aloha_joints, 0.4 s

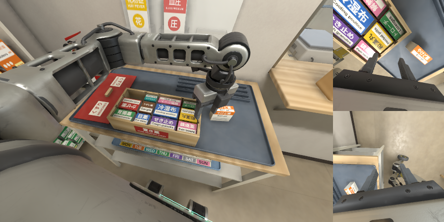R joints 111 91 -95 131 -80 102 -74, 288 -350 196, 0 -1 -100, -90 -43 0, 62. L joints 83 16 -85 99 -96 95 -53, 397 6 118, 0 0 -100, 70 -71 0, 57. Torso joints 384. Base. Head 23 52. Camera 109 30 450, 57 24 -79, 40 -92 0
[1.454, 0.287, -1.475, 1.734, -1.671, 1.656, -0.921, 0.52, 1.935, 1.588, -1.657, 2.293, -1.394, 1.785, -1.288, 0.56, 0.384, 0.000, 0.000, 0.000, 0.406, 0.904]

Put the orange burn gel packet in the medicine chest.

[1.456, 0.159, -1.462, 1.491, -1.695, 1.656, -0.477, 0.43, 1.934, 1.588, -1.657, 2.292, -1.394, 1.785, -1.289, 0.56, 0.384, 0.000, 0.000, 0.000, 0.405, 0.904]
